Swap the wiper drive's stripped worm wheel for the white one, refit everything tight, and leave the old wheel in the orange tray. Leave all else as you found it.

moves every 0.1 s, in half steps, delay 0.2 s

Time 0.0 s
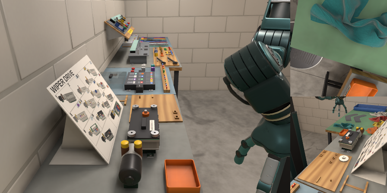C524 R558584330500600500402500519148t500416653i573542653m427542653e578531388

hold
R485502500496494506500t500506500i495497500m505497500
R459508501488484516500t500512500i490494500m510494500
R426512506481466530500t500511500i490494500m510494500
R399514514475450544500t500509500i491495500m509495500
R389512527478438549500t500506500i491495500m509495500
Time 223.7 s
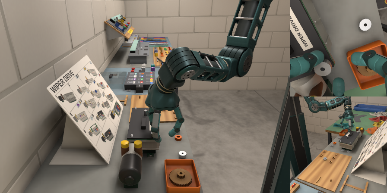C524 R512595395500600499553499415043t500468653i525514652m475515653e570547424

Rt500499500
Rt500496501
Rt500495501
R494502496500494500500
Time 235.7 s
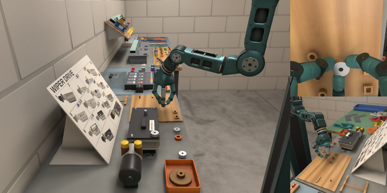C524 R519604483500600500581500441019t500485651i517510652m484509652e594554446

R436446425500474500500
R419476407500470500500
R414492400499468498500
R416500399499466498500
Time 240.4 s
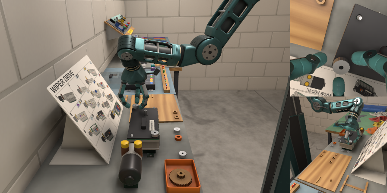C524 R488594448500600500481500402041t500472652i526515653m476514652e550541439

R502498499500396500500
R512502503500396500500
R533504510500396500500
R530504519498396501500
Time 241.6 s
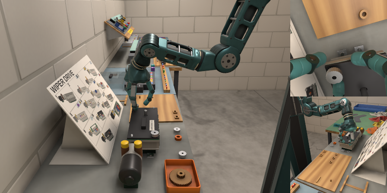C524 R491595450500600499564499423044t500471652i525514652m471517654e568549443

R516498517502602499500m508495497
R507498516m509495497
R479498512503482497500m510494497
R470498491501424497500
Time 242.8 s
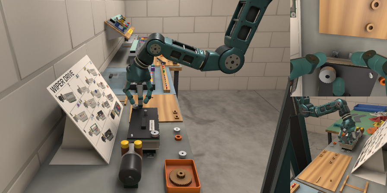C524 R492594452500600500594500465042t500471652i525514652m474515653e573551445

R490500487503598501500
R488500497502602499500m505497499
R491500509502602499500
R503500516502604499500m507496498
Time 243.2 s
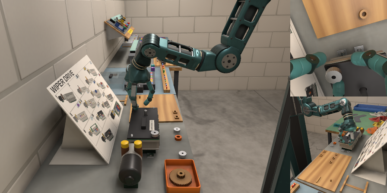C524 R491595450500600499564499423044t500471652i525514652m471517653e568549443

R516500517504604498500
R506498515504558498500m508495497
R480498509502480499500m509495497
R471498489502424499500m507496498
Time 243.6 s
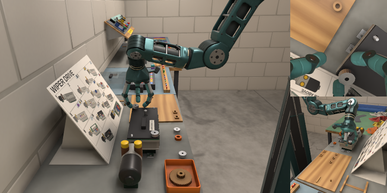C524 R492595453499600499498499400044t500471652i525514652m472516653e558545442

R487498464502404499500m501499500
R502500460500422500500m497502501
R506500478501462502500
Rm497502501
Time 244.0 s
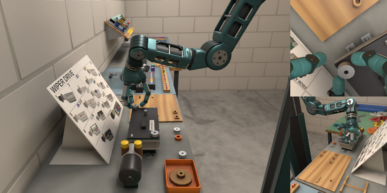C524 R488595449501600500548500412038t500471652i525514652m479512651e560546441

hold
hold
hold
R522500506499460498500
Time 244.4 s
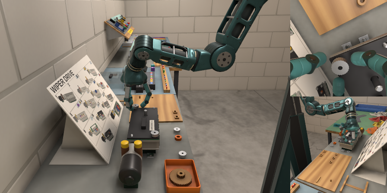C524 R488595447500600500556501417041t500471652i525514652m476514652e563547441

R540500515497418499500
R522500530498402501500
R492498536501416502500
R485500520501484502500
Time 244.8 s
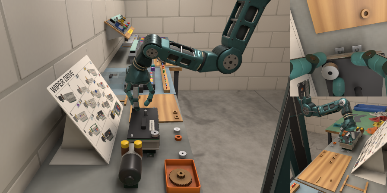C524 R493595449501600499583499444041t500471652i525514652m475514652e570550443

R491502495500556500500
R491500484500592500500
R487500490503602501500m504498499
R491500504502604499500m505497499
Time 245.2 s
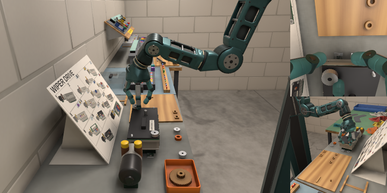C524 R492595451501600499582499443044t500471652i525514652m472516653e571550445

R497500512502602499500m506497499
R508500518504602498500m507496499
R516498517504588498500
R495498513502522499500m509495498
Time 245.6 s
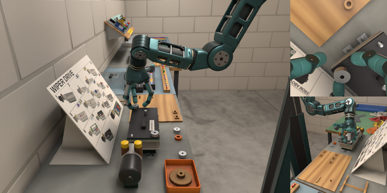C524 R491595451500600499514499401044t500471652i525514652m471517654e559546442

R470500502502446499500m509495497
R474498476502410499500
R499498457500402500500m499501500
R527500473501400502500m496502501
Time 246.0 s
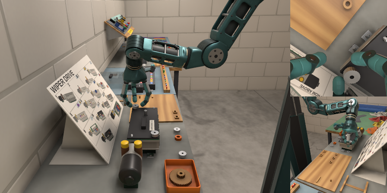C524 R488595453500600499524499403038t500471652i525514652m479512652e557545442

R541500504499402503500
R521500528498402501500
R492498536498414501500
R485500520501482502500
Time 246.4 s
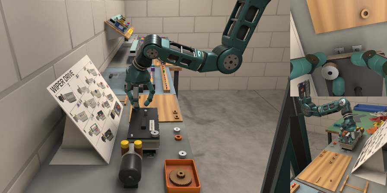C524 R493595449501600500583499444040t500471652i525514652m476514652e570550443

R491502495500556500500
R491500484502592499500
R487500490503602501500
R488502503503604501500m505497499
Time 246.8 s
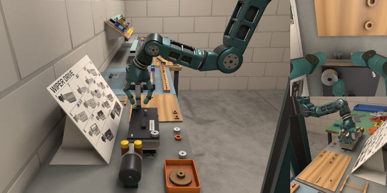C524 R492595451501600499582498443043t500471652i525514652m472516653e571550445

R495500513502604499500
R510498517504602498500m506496498
R516498517504588498500m507496498
R494498511502520499500m508495498
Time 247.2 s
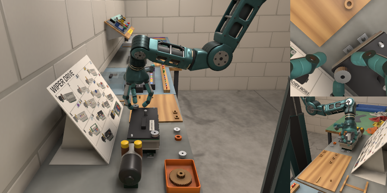C524 R491595452500600499513499401044t500471652i525514652m471517653e559546442

R470500500502446499500m508495498
R476498476500408500500
R499500457500400500500m499501500
R527500473501400502500m497502501
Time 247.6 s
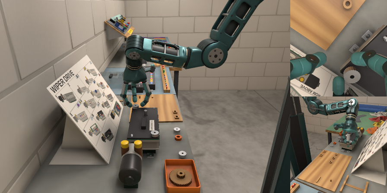C524 R488595453500600500524500403038t500471652i525514652m478512652e557544442

R541500504499402503500m496502501
R521498528498402501500
R492498536500414500500
R484500518501484502500
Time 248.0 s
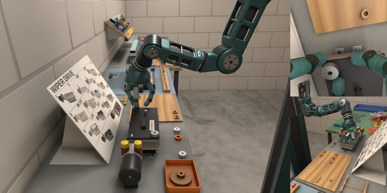C524 R493595450501600500588499452041t500471652i525514652m475514652e573551444

R491502495500556500500
R492500486501592502500m503498499
R488500492503602501500
R490500502502604499500m506497499
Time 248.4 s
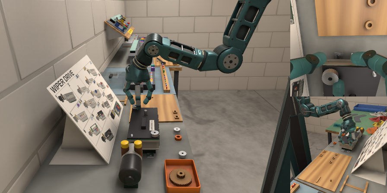C524 R492595451500600499577499436044t500471652i525514652m471517653e569550444

R497500512502602499500
R510500517502602499500m507496498
R516500517504588498500m508495498
R494498511504520498500m509495497
